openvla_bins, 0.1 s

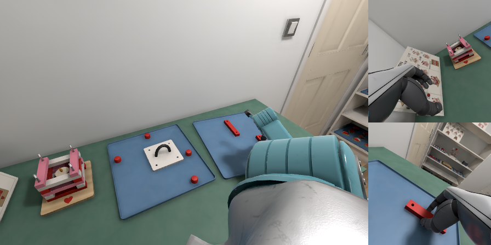R 359 92 773, -6 66 75, 96 -17 22, 7, tips 15 31 124, 15 62 125, 6 44 67. L -385 227 254, 0 80 60, 77 39 -51, 50, tips 15 -14 124, 21 -79 125, 4 -79 125. Base. Head -59 37. Camera 559, 0 -80 -60

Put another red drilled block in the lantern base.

127 120 122 128 128 128 0 128 128 128 128 128 128 128 128 126 128 128 128 128 128 128 133 128 128 128 128 128 128 128 128 128 128 128 128 128 128
